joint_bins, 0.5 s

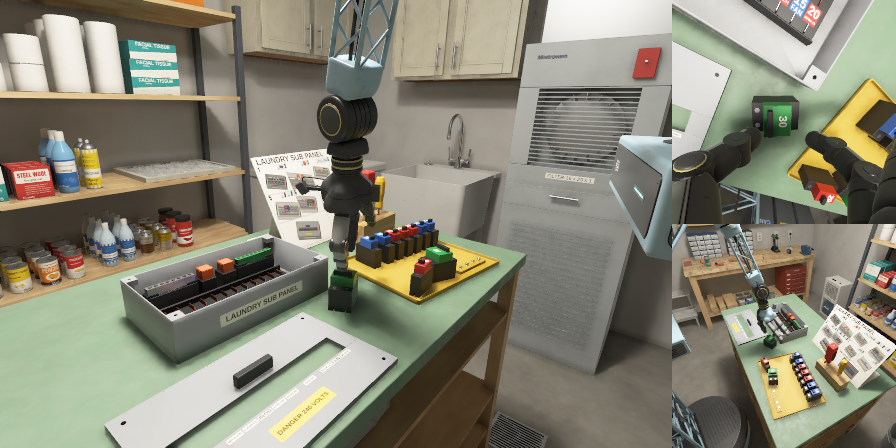R joints -17 43 -19 123 21 13 58, 604 -32 125, 6 -14 -99, 26 -95 15, 51, tips 0 -39 176, 30 125 157, 0 36 178, -30 124 157. Torso joints 706. Camera 252 626 424, 47 -82 -31, -86 -50 1

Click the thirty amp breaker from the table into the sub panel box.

128 130 129 128 126 127 126 86 128 128 128 128 128 128 128 128 128 128 128 128 128
